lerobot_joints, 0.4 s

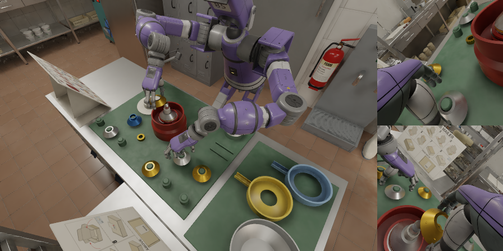R joints 142 40 -96 107 79 -67 52, 554 -67 1061, 2 0 -100, 94 34 2, 72, tips 15 5 124, 24 92 125, 6 92 125, -10 40 63. L joints 113 42 -82 88 77 -56 11, 628 127 928, 1 0 -100, -82 58 -1, 86, tips 15 4 124, 24 -97 125, 6 -97 126, -10 -40 66. Torso joints 378. Base. Camera 892 434 1585, -46 -44 -77, -66 75 -4
{"right_j1.pos": 142.0, "right_j2.pos": 39.6, "right_j3.pos": -96.4, "right_j4.pos": 106.6, "right_j5.pos": 79.1, "right_j6.pos": -67.3, "right_j7.pos": 51.9, "right_grip.pos": 75, "right_thumb_x.pos": 15.3, "right_thumb_y.pos": 4.8, "right_thumb_z.pos": 124.0, "right_index_x.pos": 24.0, "right_index_y.pos": 92.0, "right_index_z.pos": 125.5, "right_middle_x.pos": 6.3, "right_middle_y.pos": 91.6, "right_middle_z.pos": 125.3, "right_ring_x.pos": -9.9, "right_ring_y.pos": 40.2, "right_ring_z.pos": 62.7, "left_j1.pos": 112.6, "left_j2.pos": 42.5, "left_j3.pos": -81.9, "left_j4.pos": 87.5, "left_j5.pos": 77.3, "left_j6.pos": -55.6, "left_j7.pos": 11.1, "left_grip.pos": 90, "left_thumb_x.pos": 14.9, "left_thumb_y.pos": 3.8, "left_thumb_z.pos": 124.3, "left_index_x.pos": 23.8, "left_index_y.pos": -97.1, "left_index_z.pos": 125.4, "left_middle_x.pos": 6.2, "left_middle_y.pos": -97.3, "left_middle_z.pos": 125.5, "left_ring_x.pos": -10.0, "left_ring_y.pos": -40.3, "left_ring_z.pos": 65.8, "t1.pos": 377.7, "forward.pos": 0.0, "left.pos": 0.0, "turn_left.pos": 0.0}

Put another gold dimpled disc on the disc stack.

{"right_j1.pos": 141.9, "right_j2.pos": 37.5, "right_j3.pos": -96.0, "right_j4.pos": 109.1, "right_j5.pos": 79.7, "right_j6.pos": -66.5, "right_j7.pos": 52.3, "right_grip.pos": 60, "right_thumb_x.pos": 15.1, "right_thumb_y.pos": 8.3, "right_thumb_z.pos": 124.1, "right_index_x.pos": 24.0, "right_index_y.pos": 91.3, "right_index_z.pos": 125.6, "right_middle_x.pos": 6.3, "right_middle_y.pos": 89.0, "right_middle_z.pos": 125.3, "right_ring_x.pos": -9.9, "right_ring_y.pos": 40.3, "right_ring_z.pos": 62.6, "left_j1.pos": 112.7, "left_j2.pos": 42.5, "left_j3.pos": -81.9, "left_j4.pos": 87.6, "left_j5.pos": 77.3, "left_j6.pos": -55.6, "left_j7.pos": 11.2, "left_grip.pos": 89, "left_thumb_x.pos": 15.1, "left_thumb_y.pos": 3.4, "left_thumb_z.pos": 124.3, "left_index_x.pos": 23.7, "left_index_y.pos": -97.0, "left_index_z.pos": 125.4, "left_middle_x.pos": 6.1, "left_middle_y.pos": -97.8, "left_middle_z.pos": 125.5, "left_ring_x.pos": -10.0, "left_ring_y.pos": -40.3, "left_ring_z.pos": 65.9, "t1.pos": 377.3, "forward.pos": -0.1, "left.pos": 0.0, "turn_left.pos": 0.0}
